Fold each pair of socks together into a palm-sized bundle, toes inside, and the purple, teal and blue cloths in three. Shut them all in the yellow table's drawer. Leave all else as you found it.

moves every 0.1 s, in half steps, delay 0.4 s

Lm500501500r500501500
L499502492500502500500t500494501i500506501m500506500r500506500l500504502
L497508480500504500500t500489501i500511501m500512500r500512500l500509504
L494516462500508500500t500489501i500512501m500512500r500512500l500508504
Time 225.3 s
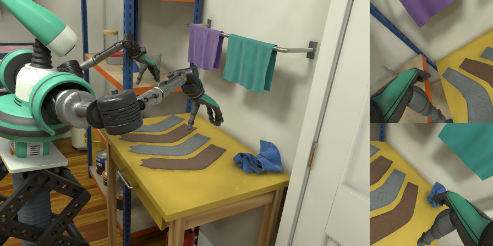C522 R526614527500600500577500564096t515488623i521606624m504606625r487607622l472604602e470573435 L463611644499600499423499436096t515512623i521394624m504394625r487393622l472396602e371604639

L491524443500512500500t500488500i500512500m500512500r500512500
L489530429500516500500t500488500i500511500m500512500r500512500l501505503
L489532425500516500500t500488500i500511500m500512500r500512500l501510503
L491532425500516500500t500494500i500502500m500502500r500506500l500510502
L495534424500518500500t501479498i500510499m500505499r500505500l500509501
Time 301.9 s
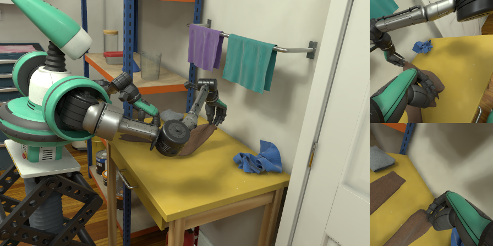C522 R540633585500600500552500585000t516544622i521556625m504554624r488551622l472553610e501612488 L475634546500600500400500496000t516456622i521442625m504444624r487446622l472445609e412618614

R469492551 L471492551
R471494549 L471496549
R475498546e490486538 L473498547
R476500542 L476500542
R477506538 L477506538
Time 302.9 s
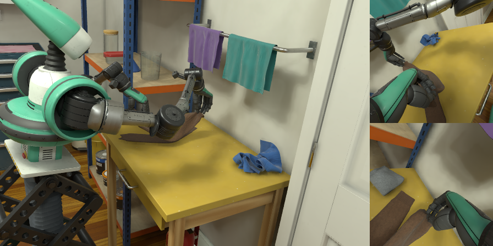C522 R527630609500600500552500585000t516544622i521556625m505554624r488551622l472553610e496607509 L461632570500600500400500496000t516456622i521442625m504444624r487446622l472445609e388618629

R485522524 L486524526e456510505
R485524524 L485526524
R485526522 L485526522
R487528520 L487528522
R487528520 L489530520
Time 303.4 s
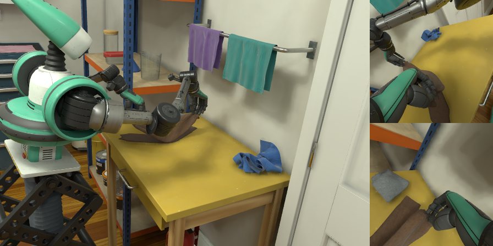C522 R522636618500600500552500585000t516544622i521556625m505554624r488551622l472553610e492608516 L457637579500600500400500496000t516456622i521442625m504444624r487446622l472445609e375619632

R489530518 L489530518
R491532518 L490530516
R492532515 L492530515
R492530513 L492530513
R492530511 L492532511
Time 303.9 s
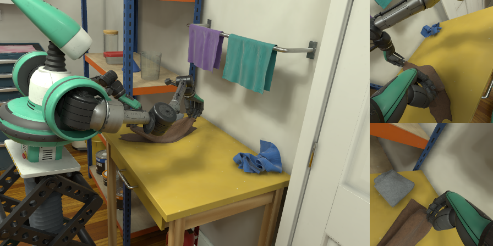C522 R518643624500600500552500585000t516544622i521556625m505554624r488551622l472553610e488610520 L453645585500600500400500496000t516456622i521442625m504444624r487446622l472445609e364620633

R493532509 L494532511
R493532509 L494532511
R495530509 L495528509
R497522505 L497522505
R498512502 L498514502
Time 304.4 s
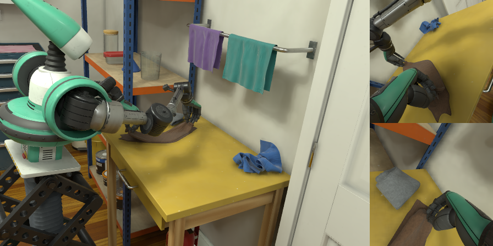C522 R516651627500600500552500585000t516544622i521556625m505554624r488551622l472553610e485612524 L451653588500600500400500496000t516456622i521442625m504444624r487446622l472445609e356620633

R498504500
hold
L500500500
R500500500
Rt501510496 L498500500t501492498i500507498m500502500
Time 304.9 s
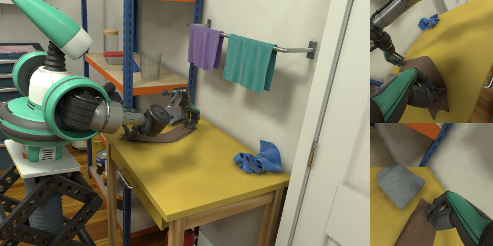C522 R516657629500600500552500585000t516544622i521556625m505554624r488551622l472553610e482614525 L450659590500600500400500496000t516456622i521442625m504444624r487446622l472445609e353621632

R500498502t500505499i499494498m500499500r500502500l500502500 L496498501t501494498m500501500
R503498504t500495501i499501499m499504500r500508500l500505500 L496498499
R503498506t499490502i500504500m499506501l500509500 L496498499t500499499i499504498m500500499r500498500l500498500
R503498506t500489502i500504500r500508500 L494498499t499507501i499499499m500497500r500494500l500494500
R503498506t500489502i500507501m500506501r500507500l500507500e499484506 L494498501t499512502i500495500m500494501r500491500l500491500
R503498504t500494500i500504500m500503500e503484506 L494500501t499512502i500495501m500495501r500493500
R503498504t500494500i500505500m500505500r500506500l500506500e501486506 L494500499t500511502i500493501m500493501r500492500l500492500
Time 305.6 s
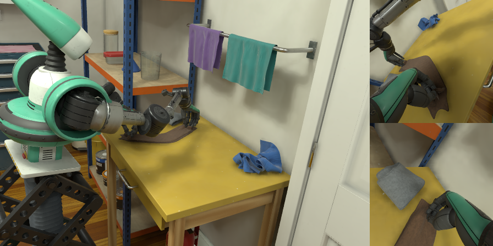C522 R516657629500600500552499585000t515544623i521556625m504555625r488553622l472555610e482614526 L450659590500600500400500496000t516456622i522442625m504443625r487446622l472445609e352620632

R503502504t500498500i500502500m500502500r500502500l500503500e499490506 L494500499t500505500i500497500m500497500r500496500l500496500
R503498506t500495500i500505500m500506500r500506500l500506500e497488509 L496498499t500506500i500494500m500494500r500494500l500494500
R503500504t500497500i500503500m500503500r500503500l500503500e497490509 L494500499t500502500i500498500m500498500r500498500l500498500
R503498504t500494500i500506500m500506500r500506500l500507500e499492506 L494500499t500506500i500494500m500494500r500494500l500494500
R503500504t500498500i500503500m500502500r500502500l500502500e497490509 L494498499t500503500i500497500m500497500r500497500l500497500
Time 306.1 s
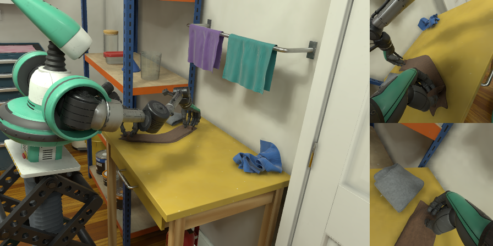C522 R516657630500600500552500585018t515530624i521563625m504563625r488564622l472565610e482611527 L448659590500600500400500496016t515469624i521437625m504437625r487437622l472435609e351619632

R503500504t500494500i500506500m500506500r500506500l500506500e497492509 L496498501t500507500i500493500m500493500r500493500l500493500
R503496504t500495500e497488509 L496498501
R502490502i500504500e501488504 L496494501
R500478502e504484501 L498486498
R500470500e510480499 L500482498
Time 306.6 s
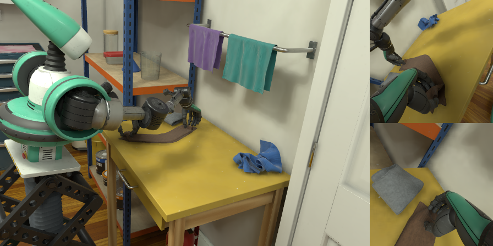C522 R517657632500600500552500585031t515524624i521570625m504570625r488570622l472572610e481608529 L447659590500600500400500496030t515476624i521431625m504430625r487430622l472428609e349619632

R500466500e510476499 L500482498
R500478498 L500488500
hold
hold
hold
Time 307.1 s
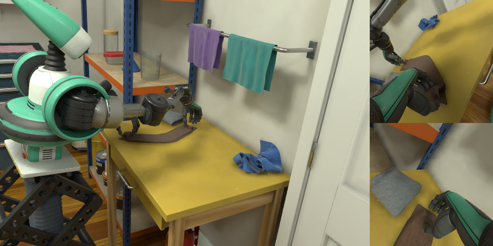C522 R518653633500600500552499585040t515520624i521574625m504574625r488575622l472576610e481604530 L446657590500600500400500496040t515481624i521426625m504425625r487425622l472423609e349618632

R503492491
R507484479500502500500
R514472459500506500500
R520464444500510502500
R522460434500512502500
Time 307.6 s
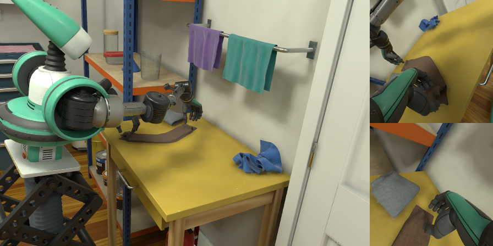C522 R518651632500600500552500585040t515519624i521574625m504574625r488575622l472576610e482602529 L446655590500600500400500496040t515481624i521426625m504425625r487425622l472423609e349617632

R522464432498512500500
R522470430498512500500e539490435
R522476430498514500500e533492434
R523480428500516502500e529494435
R521482428500516502500
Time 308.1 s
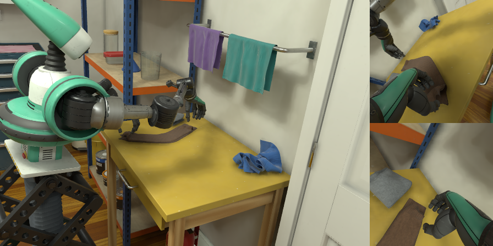C522 R521644621500600501558499582040t515519624i521574625m504574625r488575622l472576610e492602517 L446655590500600500400500496040t515481624i521426625m504425625r487425622l472423609e349617632

R523486426498516500500
R523486426498516500500
R523486426498516500500
R521488424498518500500
R521490422500518500500e509492436
